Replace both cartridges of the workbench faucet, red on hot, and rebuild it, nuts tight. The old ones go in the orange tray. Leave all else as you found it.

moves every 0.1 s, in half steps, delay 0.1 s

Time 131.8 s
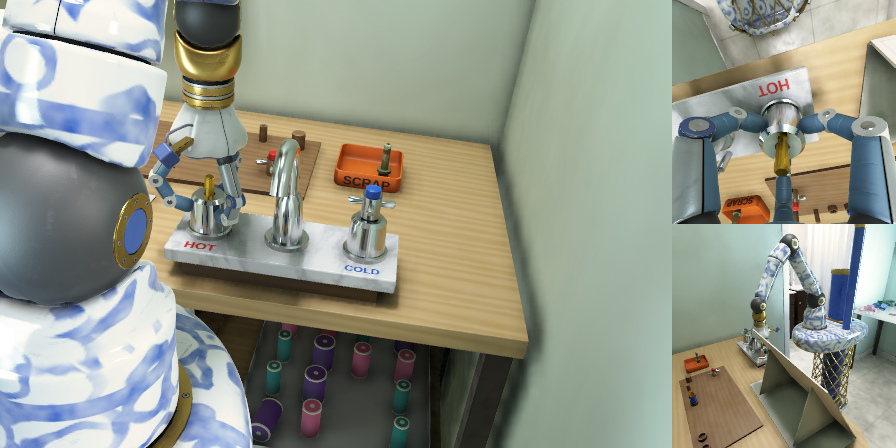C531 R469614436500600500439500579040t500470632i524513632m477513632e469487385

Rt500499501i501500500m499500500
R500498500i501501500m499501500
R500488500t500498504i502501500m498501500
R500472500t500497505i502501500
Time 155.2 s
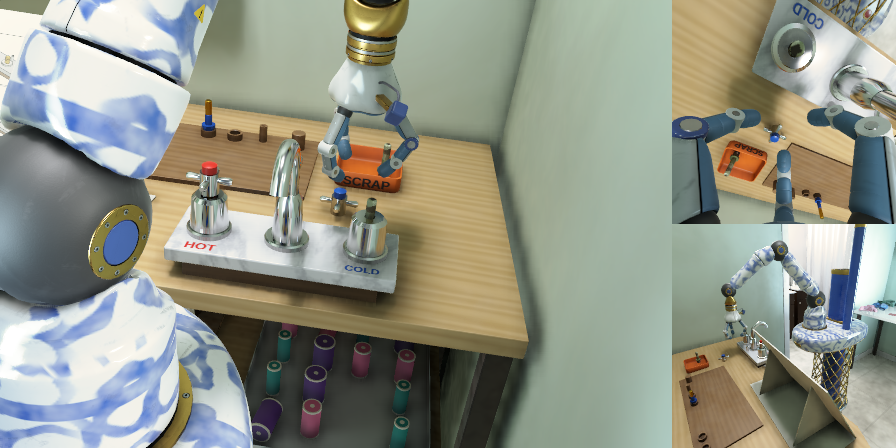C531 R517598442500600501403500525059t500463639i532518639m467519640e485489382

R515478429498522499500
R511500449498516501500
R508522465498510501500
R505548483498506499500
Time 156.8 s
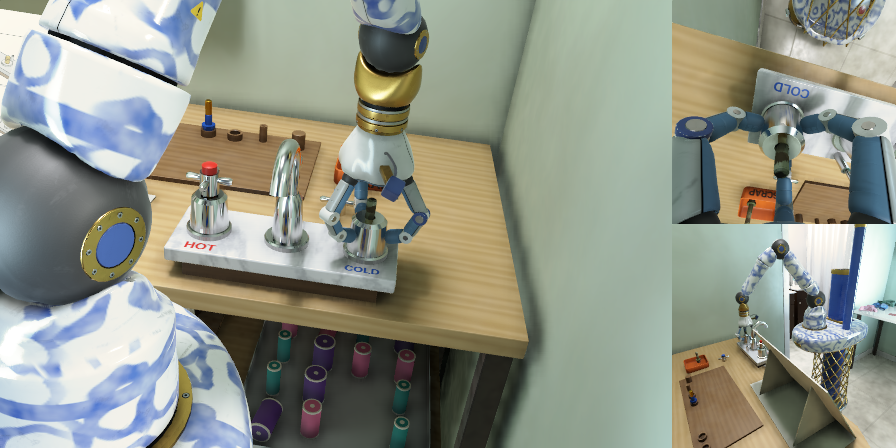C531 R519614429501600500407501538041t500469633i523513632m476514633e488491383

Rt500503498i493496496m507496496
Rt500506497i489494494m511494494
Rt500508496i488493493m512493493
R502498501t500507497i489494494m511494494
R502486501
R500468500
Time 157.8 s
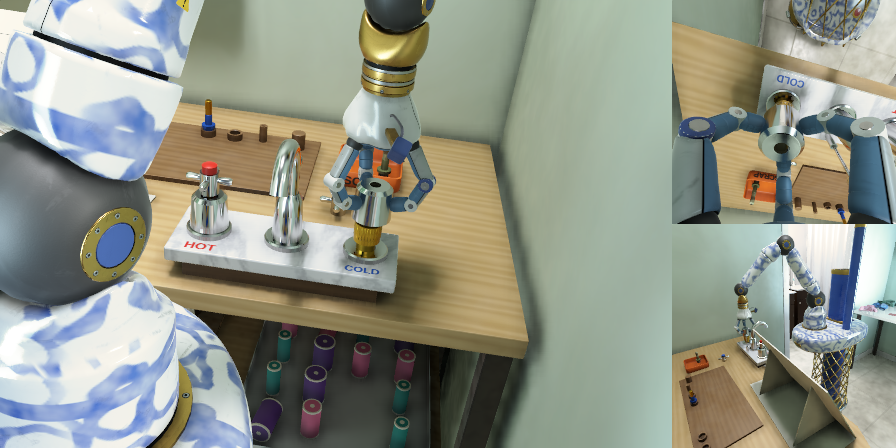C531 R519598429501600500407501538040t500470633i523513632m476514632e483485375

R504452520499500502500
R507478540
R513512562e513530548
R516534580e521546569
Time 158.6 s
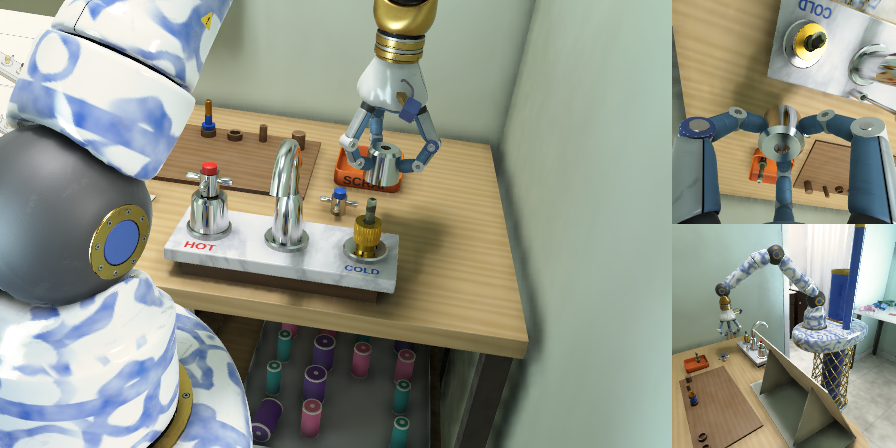C531 R525606459500600499407500538040t500470633i523513632m476514632e490501395

R510576551
R505584526
R502576509
R499560502
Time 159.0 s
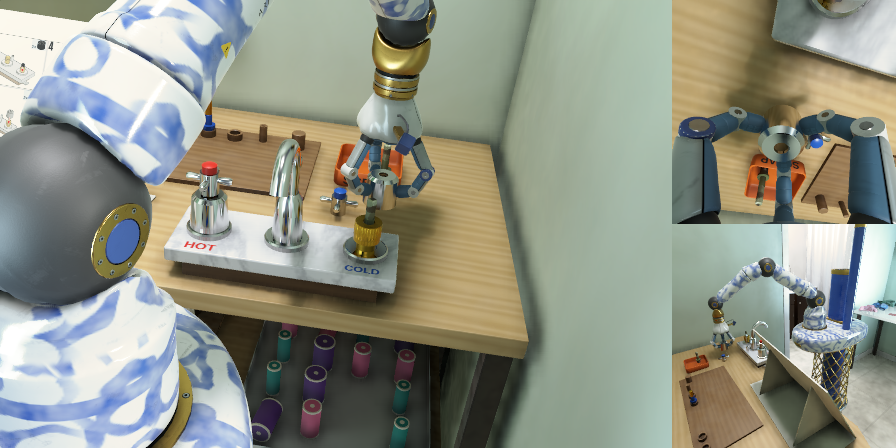C531 R526620464500600499407500538040t500470633i523513632m476514632e494514404

R500542500
R500526500t500505498i492496496m508496496
R500512500t500502499i497498499m503499499
Rt500499500i501500500m499500500
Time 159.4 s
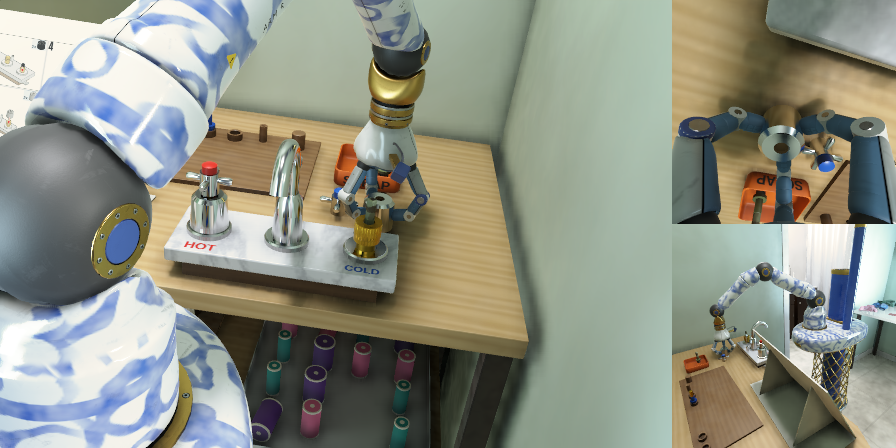C531 R526627464500600500407500538041t500469633i523513632m476514632e495517405

Rt500499500i501501500m499501500
Rt500498500i501501500m499501500
Rt500498501i502501500m498501500
Rt500495503i506503503m495503503
Rt500494506i508505507m493504507
R500498500t500496505
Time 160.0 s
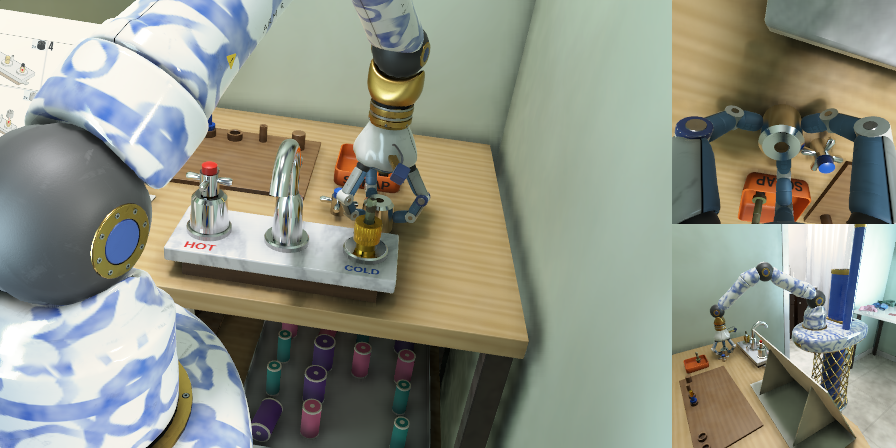C531 R526627464500600500407500538051t500465635i528516634m471516635e495517405

R501488498
R501474498
R499452498
R499440498
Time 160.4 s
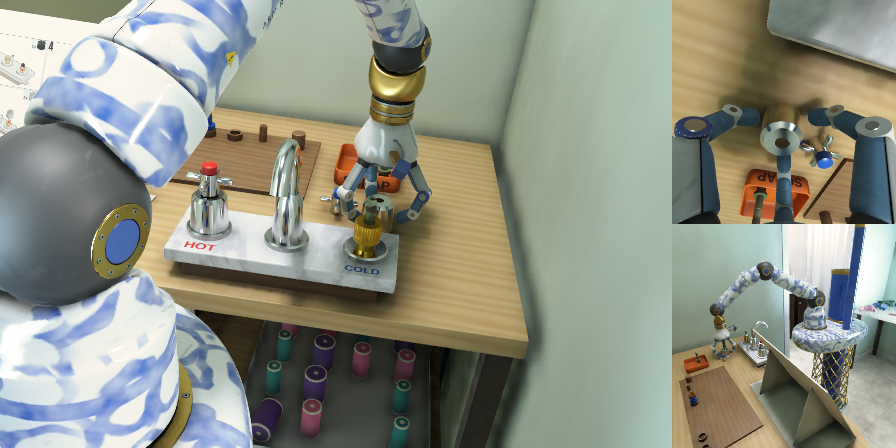C531 R526621464500600500407500538060t500462639i533519640m467519640e494514403

R498442493
R498454487500504500500t500502499i498498497m503499497
R496462478500520500500t500505494i496497494m505498494
R495466467499538502500i496498494m504498494
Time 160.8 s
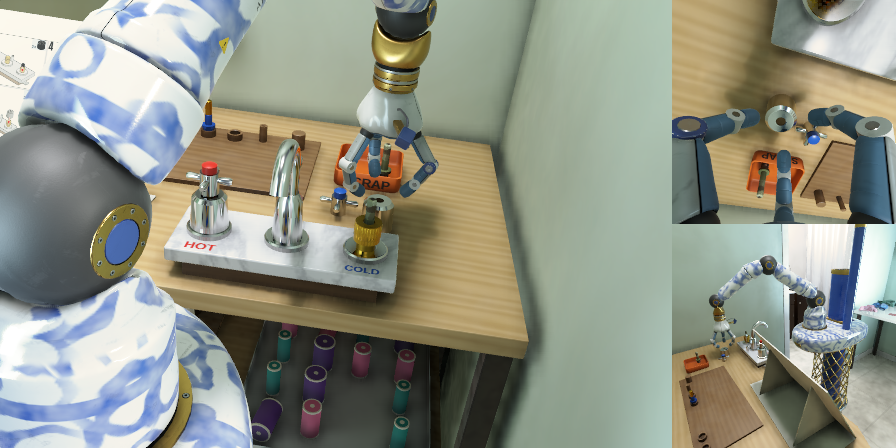C531 R526612462501600500409500541057t500463639i531518638m469518638e491506399

R492466452499552502500i496498496m503498496
R489466438498560499500t500501499i498499498
R488466429498564499500t500501499m501499499
R488466429499566502500t500502500
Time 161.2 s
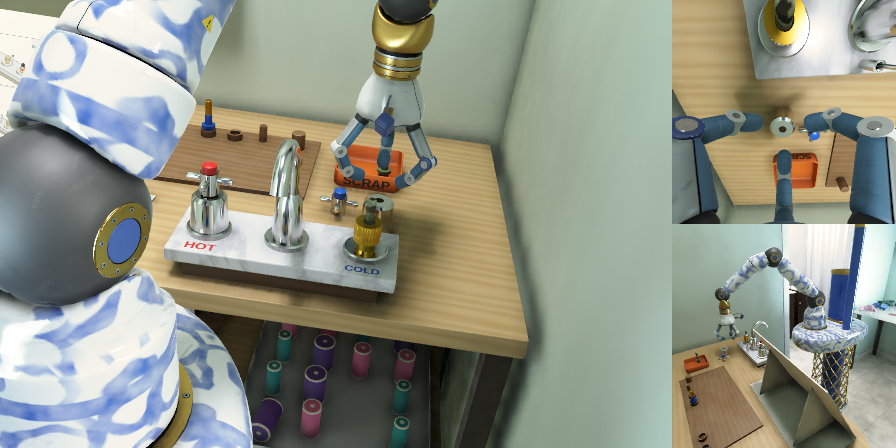C531 R523603449501600501436500577048t500467633i527516633m473516633e486496391

R487466431499564502500t500503501i494497497m506496497
R489468434498562501500t500500501i499500500m501500500
R490476443498556501500t500502498i496498498m504497498
R493486454498548501500t500500498i503501501m498501501
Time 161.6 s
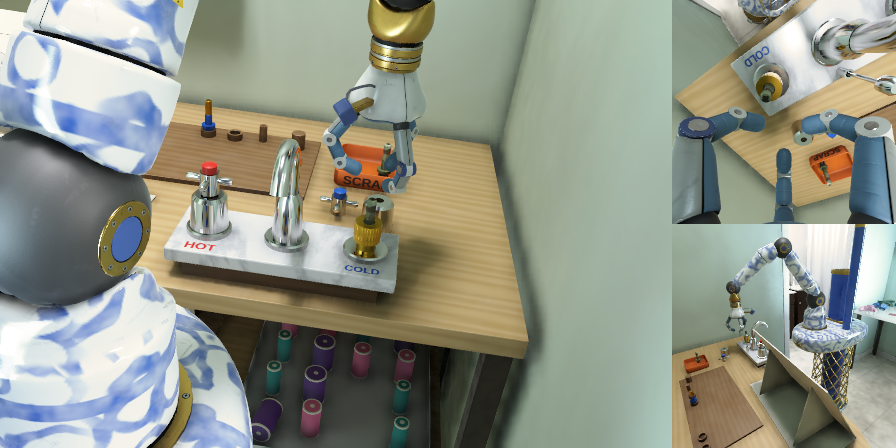C531 R521597436500600501473500596043t500469634i524514632m475514632e479487382

R493500467498534501500t500500499m498501501
R495518475498520499500
R498542487500510500500i501501501
R500560494e510520530
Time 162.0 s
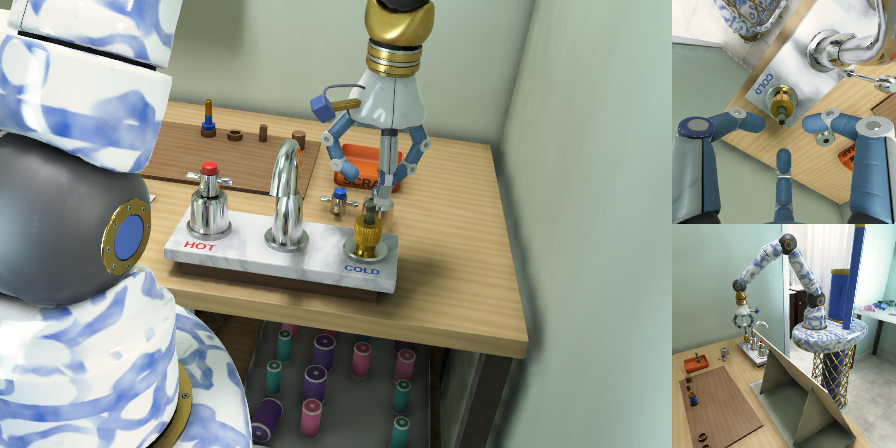C531 R520599429500600500495500600045t500469632i527515632m474515632e479487381

R501564498
R500554500t500501500i498499500m502499500
R500538500t500503500i496497500m504498500
R501522498i496497500m504498500
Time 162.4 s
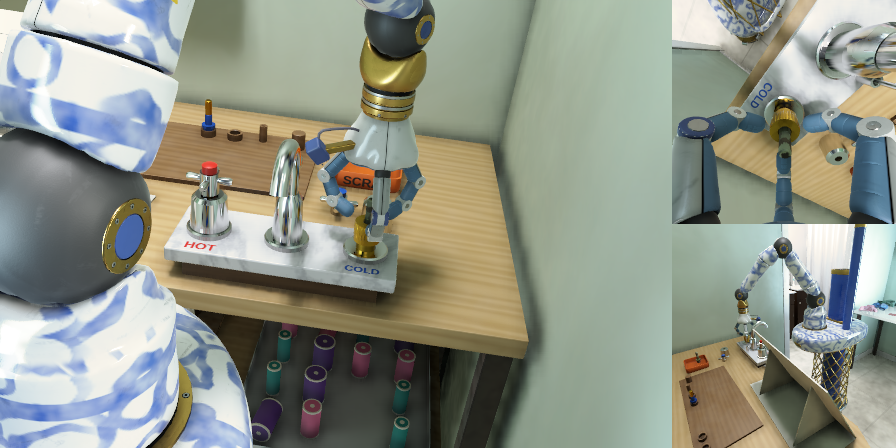C531 R520612429500600500495500600042t500470632i525515633m475514633e481491387

R500510500t500505500i496498500m504498500
Rt500505500i496498500m504498500
R500500500t500504500i496498500m504498500
Rt500503500i496498500m504497500
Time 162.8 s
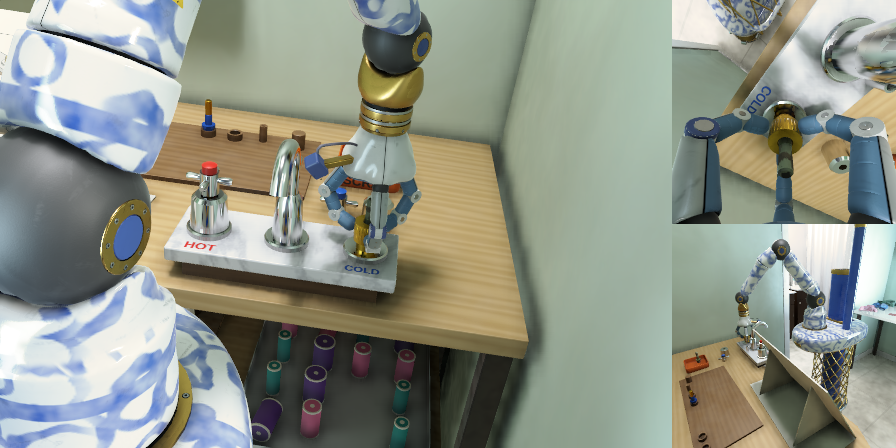C531 R520614429500600500495500600033t500475632i521512633m479512633e482492388

Rt500503500i500500499m500499500
Rt500503500i501500500
Rt500501499i495497498m505498498
Rt500506496i487493493m513493493
R500500500500496500500t500508494i484491490m516491490
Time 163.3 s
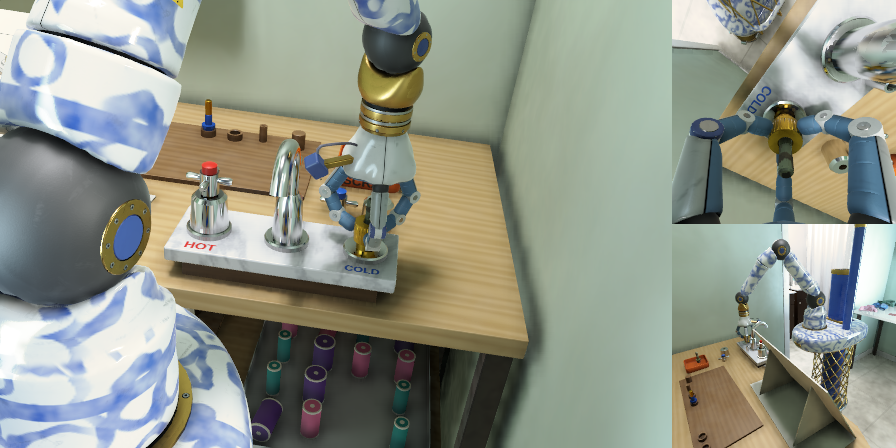C531 R520614429500600500495500600029t500478632i520511633m481511633e482492388

R500498500500476500500
R501498498500454500500t500508495
R501498498500442500500t500510494i484491489m517492489
R501498498500438500500t500511494i483489488m519492487
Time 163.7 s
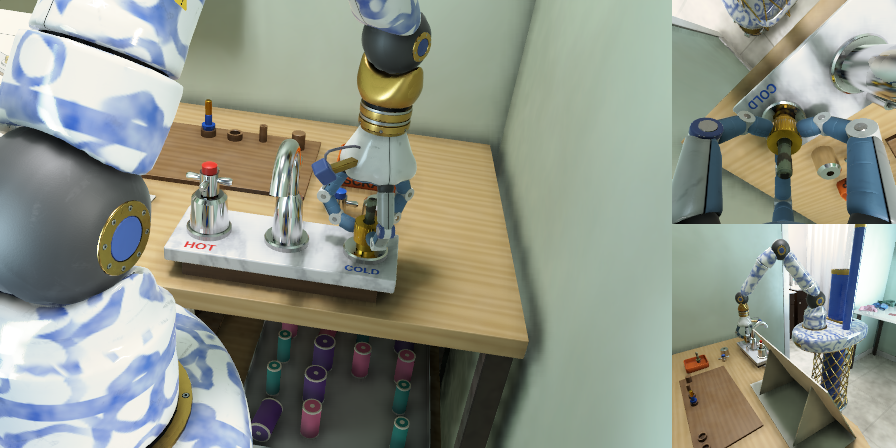C531 R520614429500600500468500595027t500479632i518512632m480509632e484492386

R501498498500424500500t500512493i482487487m521491486
R501498498500410500500
R501498498500402500500
R501498498500400500500m521491486
